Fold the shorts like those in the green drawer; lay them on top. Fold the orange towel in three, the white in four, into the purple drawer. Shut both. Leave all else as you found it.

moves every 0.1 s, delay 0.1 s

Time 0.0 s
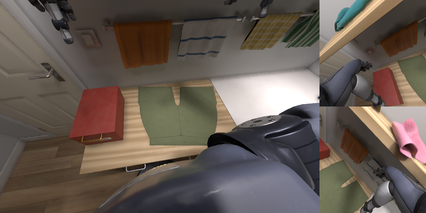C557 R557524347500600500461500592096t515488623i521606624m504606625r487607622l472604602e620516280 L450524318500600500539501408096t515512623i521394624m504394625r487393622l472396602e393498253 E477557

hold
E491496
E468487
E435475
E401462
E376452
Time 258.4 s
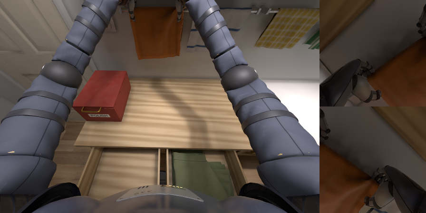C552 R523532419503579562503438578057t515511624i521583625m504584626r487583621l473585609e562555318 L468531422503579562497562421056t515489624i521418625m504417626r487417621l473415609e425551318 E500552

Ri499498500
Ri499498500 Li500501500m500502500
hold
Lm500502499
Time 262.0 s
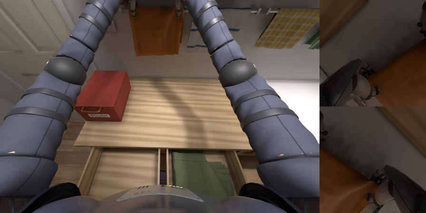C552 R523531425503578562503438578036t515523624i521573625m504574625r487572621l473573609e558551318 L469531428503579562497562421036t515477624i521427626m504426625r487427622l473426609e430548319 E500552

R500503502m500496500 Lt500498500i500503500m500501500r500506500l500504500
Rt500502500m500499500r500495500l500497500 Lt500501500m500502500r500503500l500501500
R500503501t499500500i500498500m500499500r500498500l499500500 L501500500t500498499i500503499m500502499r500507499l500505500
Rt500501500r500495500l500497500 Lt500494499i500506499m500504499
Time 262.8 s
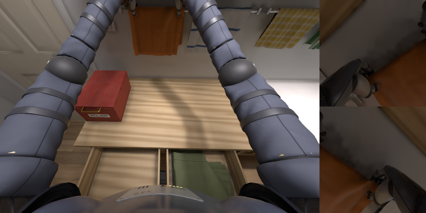C552 R523532426503579562503438579028t515528624i521570626m504572625r487570622l473568609e557550318 L469532429503579562497562421021t515467623i521432626m504431625r487432622l473434609e431548318 E500552

Rt500498501i500499500m500499500l500502500 Lt500502501i500504499m500503500l500502500
Rt500496501i500499500m500497500r500499500l500503500 Lt500503501r500502499
Rm500497500 Lt500504501l499501500
Ri500498500m500496500r501498500 Ll499502500
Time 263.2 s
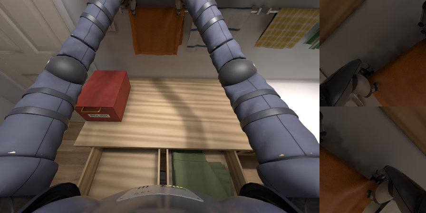C552 R523532426503579562503438579028t515528624i521570626m504571625r487570622l473569609e557550318 L469532429503579562497562421021t515468623i521432626m504431626r487432622l473436609e431548318 E500552

Ri500497500m500495500 Lr500502499
Ri500497499 Li500503499r500501500l500501500
Ri500496499m500495499r500497499 Lt500501500
hold
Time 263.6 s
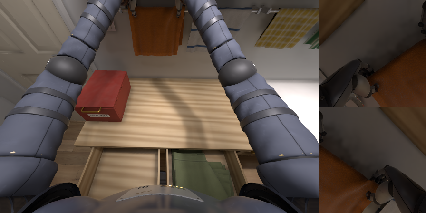C552 R523532426503579562503438579029t515526624i521570626m504570626r488570622l473570609e557550318 L469532429503579561497562421024t515470624i521432626m504431626r487431622l472437609e431548318 E500552

Rm500495498r500497499 Li500503500
Rm500494498 Lt500501500
Ri499496499
Rr500497500
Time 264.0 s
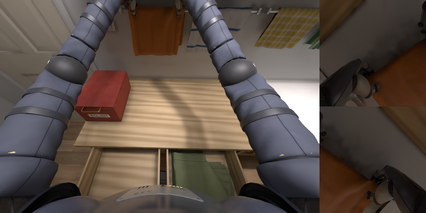C552 R523532427503579562503438579029t515526624i521569625m504570626r488570622l473570609e557550318 L469532429503579561497562421025t515471624i521432626m504431626r487431622l472437609e431548318 E500552

Rm501494498
Ri500496499
Rr500497499
Rm500494498r500496499
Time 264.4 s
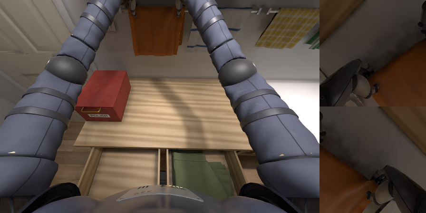C552 R523532427503579562503438579029t515526624i521569625m504570626r487570622l473570609e557550318 L469532429503579561497562421025t515472624i521432626m504431626r487431622l472437609e431548318 E500552

Ri500495500
Rm500493498
hold
hold
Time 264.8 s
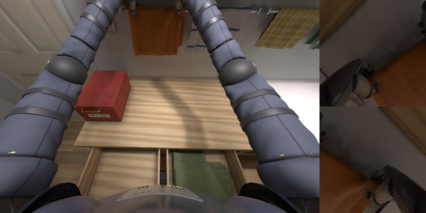C552 R523532427503579562503438579028t515526624i521569626m504569625r487569622l473570609e557550318 L469532429503579561497562421025t515472624i521432626m504431626r487431622l472437609e431548318 E500552

Ri500496499
hold
hold
hold
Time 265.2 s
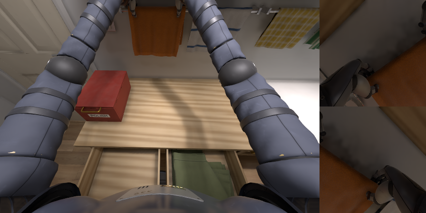C552 R523532427503579562503438579028t515526624i521568626m504569625r487569622l473570609e557550318 L469532429503579561497562421025t515472624i521432626m504431626r487431622l472437609e431548318 E500552

hold
hold
Ri500496498
hold
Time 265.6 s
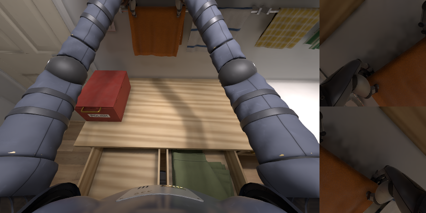C552 R523532427503579562503438579028t515526624i521568626m504569625r487569622l473570609e557550318 L469532429503579561497562421025t515472624i521432626m504431626r487431622l472437609e431548318 E500552

Rm500493497r501496499
hold
hold
hold
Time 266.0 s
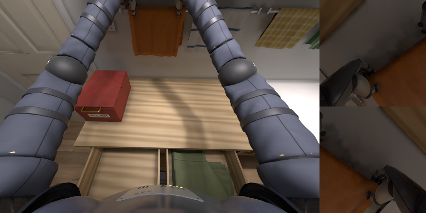C552 R523532427503579562503438579028t515526624i521568625m504569625r488569622l473570609e557550318 L469532429503579561497562421025t515472624i521432626m504431626r487431622l472437609e431548318 E500552

Ri500496500
Rt500502499i500499500m500497499r500498500l500496500 Lt500498500i500504499r500502499
R499500498t500506499m500498500r500499500 L500498498t500497500i500505499m500503499
Rt501511498i500496499m500497499l500496500 L500498499t500495499i500506499
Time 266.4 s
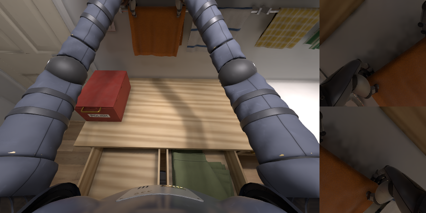C552 R523532427503579562503438579028t515526624i521568625m504569625r488569622l473570609e557550318 L469532429503579561497562421025t515472624i521432626m504431626r487431622l472437609e431548318 E500552

R500499499t501511498 L501498500t500494499m500504499
R500499500i499495499m500496499 L501497500t501494499i500507499m500504499
R500498500i499495499m500496499l500499500 Lt501494499i500507498m500504499l500501500
R500498501t500506498 L500497500t501493498i500507498m500504499r500501500
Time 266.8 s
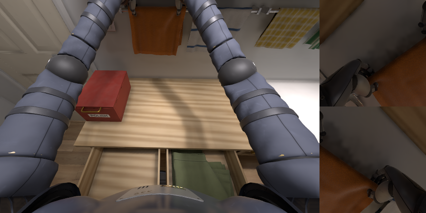C552 R523532427503579561503439579020t516533623i521568625m504569625r488569622l473566609e557549318 L469532430503579561497561421018t515467623i521435626m504433625r487432622l472437609e432547318 E500552

R500497501i500495499m500496499l500498500 L500497501t501492498i499507498m500504499l500502500
R500497501t500507498r500498500 L501496500r500501500
Lr500501500
Rt501509498 L500497500i500506498m500503499
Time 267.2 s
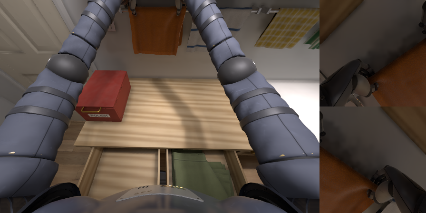C552 R523531428503579561503439579020t515531624i521565625m504566625r488568622l473564609e556548318 L469532430503579561497561421016t515468624i521437625m504436625r487433622l472439609e433546319 E500552

R500497500r500498499 L500497500t501490497r500501500l500501500
R500497501m500498500 L500496501t501490497
R500497502i500497500m500498500 L501496501t500493499i500503500m500501500r500501500l500498500
R500497502 L501496501t500499500i500497501m500498501r500499500l500493500
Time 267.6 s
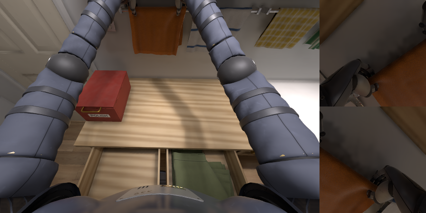C552 R523531428503579561503439579020t515530624i521564624m504565624r488566621l473564609e555548318 L469531431503579561497561421017t515470624i521439625m504437625r487434621l472440609e433546319 E500552

R500497502t500507498i500499500l500501500 L501496502t500502500i500495501m500496501l500492500
R500497503t500501499i500504500m500503500r500502501l500505500 L500498502t500503499i500492500m500494500r500497500l500492500
R501497503t500498500i500506501m500504501r500503501l500507500 L500499502i500495500l500495500
R500497503t500497500i500507501m500506501r500505501l500507500 L500499503t500500499i500496500m500496500r500497500l500496500
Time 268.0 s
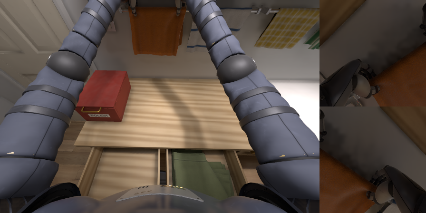C552 R523531429503579561503439579023t515526625i521563624m504564625r488566621l473565609e554547318 L469530432503579562497562421028t515477625i521434625m504434625r487433622l472432609e434544319 E500552

R500498502 Li500498500l500497500
R500498502t500501499 L500499502i500498500r500498500
R500500502 L500500502t501496499
R500502503t500504499r499500500 L500502503t501495499
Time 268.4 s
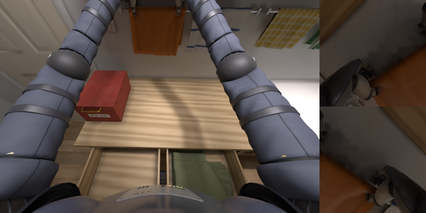C552 R523530430503579562503438579035t515520625i521570625m504570626r488571622l473572609e554545318 L469530432503579561497562421035t515480625i521430625m504430625r487430622l473428609e436543319 E500552

R501503503t501506499 L500503503t501494499
R501502503t501506499 L500503503t501493499
R500502503t501507499 L500502503
R500502503t500504500i500498500m500499500r500495500l500496500 L500502503t500496500i500501500m500501500r500504500l500504500
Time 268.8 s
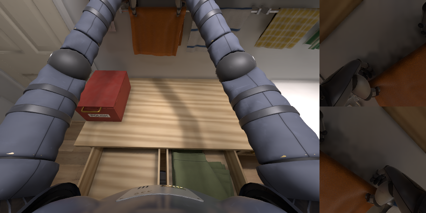C552 R524531431503579562503438579035t515520624i521570625m504570626r487571622l473572609e553545318 L469531433503579562497562421035t515479624i521430625m504430625r487429622l473428609e437543319 E500552

R500502503t500508499i500496499m500498499r500493500l500494500 L500502503t500494499i500503499m500502499r500506500l500506500
R500502502t500502500i500499500m500499500r501497500l500497500 L500502503t500499500i500501500m500501500r500503500l500503500
Rt500503500i500501500 Lt500494499i500502500m500501500r500504500l500503500
Rt500503500r500505500l500504500 Lt500490499i500503500m500502500r500502500
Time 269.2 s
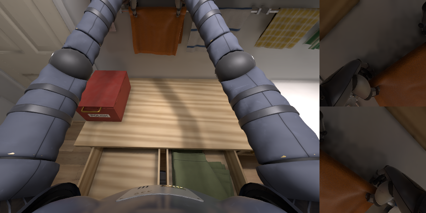C552 R524531432503579562503438579032t515521624i521568625m504569625r487566622l473568609e552545318 L469531434503579562497562421032t515478624i521431625m504431625r487433622l473432609e438543319 E500552

Rt500504500 Lt499500500i500499500m500499500r500499500l500499500
Rt500505500 L500500500t500498500r500499500l500499500
R500500501 Lt500498500r500495500l500495500
Rt500505499 Lt500496500
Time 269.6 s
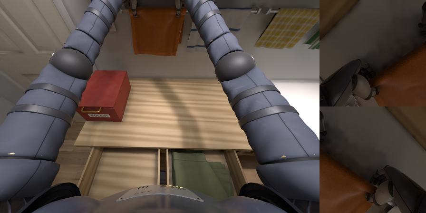C552 R524532432503579562503438579033t515522625i521569625m504569626r487570622l473571609e552545318 L469532435503579562497562421033t515479624i521431625m504431625r487434622l473432609e438543319 E500552

Rt500506499
Lt500495500
hold
Rt501507499 Lt500494499
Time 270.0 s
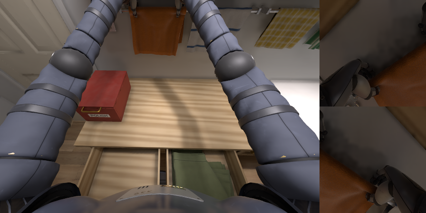C552 R524532432503579562503438579032t515522625i521569625m504569626r487570622l473571609e552545318 L469532435503579562497562421033t515478625i521430625m504430625r487430622l473428609e438543319 E500552

hold
Lt501494499
Rt501507498 Lt501494499
Rt501508498
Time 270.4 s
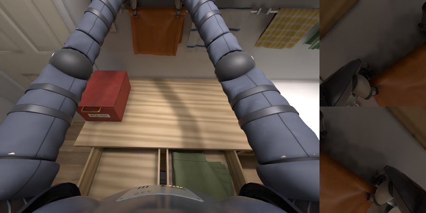C552 R524532432503579562503438579032t515522625i521569625m504569626r487570622l473571609e552545318 L469532435503579562497562421032t515477625i521430625m504430625r487430622l473428609e438543319 E500552

Lt501493499
hold
Rt501508499
Lt500493499
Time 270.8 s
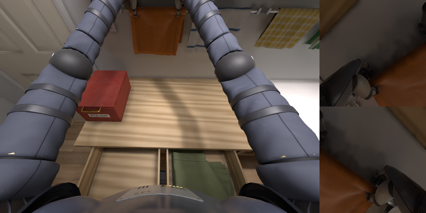C552 R524532432503579562503438579031t515523624i521569625m504569626r487570622l473571609e552545318 L469532435503579562497562421032t515477625i521430625m504430625r487430622l473428609e438543319 E500552

hold
hold
hold
Lt500492498
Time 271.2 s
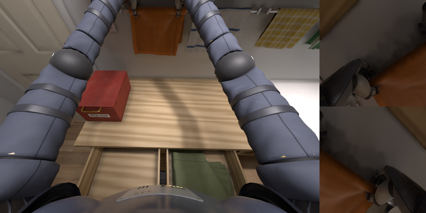C552 R524532432503579562503438579031t515523624i521569625m504569626r487570622l473571609e552545318 L469532435503579562497562421032t515477625i521430625m504430625r487430622l473428609e438543319 E500552

Rt501509499
hold
hold
Rt501509498
